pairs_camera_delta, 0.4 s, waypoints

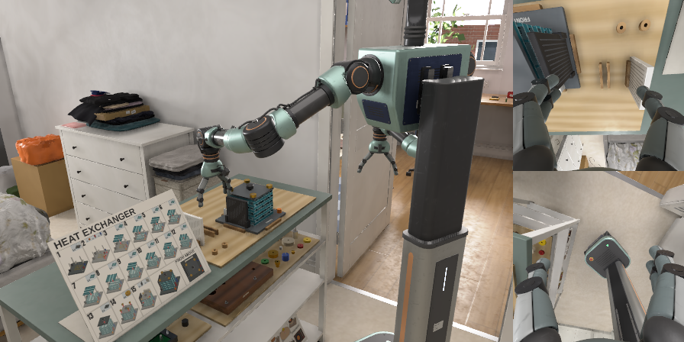R 547 0 1839, 3 94 33, 98 4 -22, 126, tips 0 -80 143, 12 78 144, -12 79 144. L -156 96 1511, 4 92 38, -68 30 -66, 113, tips 0 66 145, 12 -64 146, -12 -65 147. Base. Camera 759, -3 -94 -33

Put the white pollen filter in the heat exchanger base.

R: position x=+0 y=+0 z=-1 thumb thumb_x=+0 thumb_y=+1 thumb_z=+0 index index_x=+0 index_y=+0 index_z=+0 middle middle_x=+0 middle_y=-1 middle_z=+0 | L: position x=-30 y=+8 z=-19 rotation rx=-2.0 ry=-37.9 rz=-14.5 grip=+1 thumb thumb_x=+0 thumb_y=+0 thumb_z=+0 index index_x=+0 index_y=+0 index_z=+0 middle middle_x=+0 middle_y=+1 middle_z=+0 | base forward=+0 left=+0 turn_left=+0.0
